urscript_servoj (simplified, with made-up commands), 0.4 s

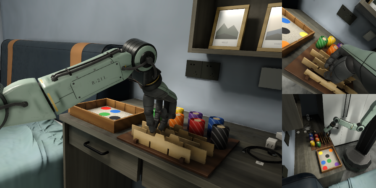R joints 43 13 101 14 -77 -19, 540 -343 72, 4 -1 -100, 92 -38 4, 11, tips 19 41 149, 31 71 150, 8 71 150, -13 48 80. Torso joints 626. Camera -85 -465 311, 94 27 -21, 29 -96 6
servoj([0.7587, 0.2246, 1.7636, 0.2410, -1.3472, -0.3383])
rq_move(231)
set_thumb([0.019, 0.041, 0.149])
set_index([0.031, 0.071, 0.150])
set_middle([0.008, 0.071, 0.150])
set_ring([-0.013, 0.048, 0.080])
set_torso([0.626])

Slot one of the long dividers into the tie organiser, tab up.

servoj([0.7588, 0.2152, 1.7466, 0.2427, -1.3191, -0.3457])
rq_move(255)
set_thumb([0.019, 0.047, 0.148])
set_index([0.030, 0.065, 0.150])
set_middle([0.008, 0.064, 0.149])
